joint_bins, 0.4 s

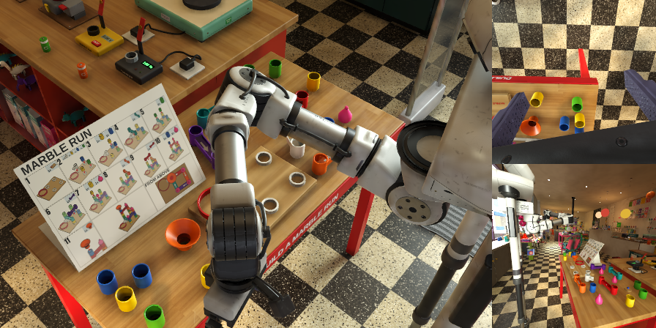R joints 1 104 -70 118 -68 100 -59, 433 344 356, 0 0 -100, 0 100 0, 110. Torso joints 666. Base. Camera 239 679 1145, 31 -59 -74, -89 -46 0

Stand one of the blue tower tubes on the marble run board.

149 119 114 129 113 121 135 162 128 128 128 128
